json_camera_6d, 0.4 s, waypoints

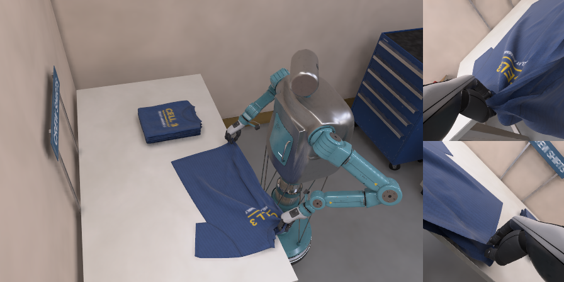R 120 2 2017, -4 71 70, -96 17 -23, 0, tips 15 38 124, 21 53 126, 3 52 124. L 348 402 1660, -5 72 69, 96 -15 22, 0, tips 5 -46 121, 21 -47 124, 6 -67 131. Base. Camera 2258, 4 -72 -70
{"right": {"position": [0.120, 0.002, 2.017], "rotation": [0.281, 0.681, -0.676, -0.959, 0.168, -0.229], "gripper": 0.000, "thumb": [0.015, 0.038, 0.124], "index": [0.021, 0.053, 0.126], "middle": [0.003, 0.052, 0.124]}, "left": {"position": [0.348, 0.402, 1.660], "rotation": [-0.264, -0.681, 0.683, 0.963, -0.148, 0.225], "gripper": 0.000, "thumb": [0.005, -0.046, 0.121], "index": [0.021, -0.047, 0.124], "middle": [0.006, -0.067, 0.131]}, "base": [0.000, 0.000, 0.000]}

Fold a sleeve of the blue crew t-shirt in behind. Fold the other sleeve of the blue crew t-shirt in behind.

{"right": {"position": [0.121, 0.001, 2.018], "rotation": [0.281, 0.678, -0.679, -0.959, 0.166, -0.231], "gripper": 0.000, "thumb": [0.019, 0.068, 0.110], "index": [0.019, 0.033, 0.116], "middle": [0.005, 0.045, 0.120]}, "left": {"position": [0.362, 0.399, 1.665], "rotation": [-0.278, -0.677, 0.681, 0.960, -0.165, 0.228], "gripper": 0.000, "thumb": [0.018, -0.065, 0.112], "index": [0.019, -0.030, 0.116], "middle": [0.005, -0.042, 0.120]}, "base": [0.000, 0.000, 0.000]}
